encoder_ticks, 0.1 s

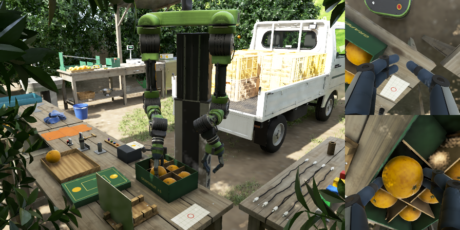R joints -34 3 92 -12 -58 -160, 475 24 917, -3 -1 -100, -95 -30 3, 72, tips 0 -44 145, 12 45 147, -12 44 147. L joints 2 -9 110 -35 -99 -95, 399 279 944, 1 -10 -99, -6 99 -10, 14, tips 0 16 145, 12 -15 147, -12 -15 147. Torso joints 783. Base. Camera 1524 578 1590, -87 -39 -30, -41 91 -1
1661,2081,3093,1913,1389,222,72,0,-44,145,12,45,147,-12,44,147,2069,1940,3300,1655,917,972,14,0,16,145,12,-15,147,-12,-15,147,783,0,0,2048

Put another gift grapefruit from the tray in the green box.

1660,2081,3094,1912,1388,222,73,0,-46,145,12,47,147,-12,46,147,2069,1940,3300,1655,917,972,13,0,16,145,12,-15,147,-12,-15,147,783,0,0,2048
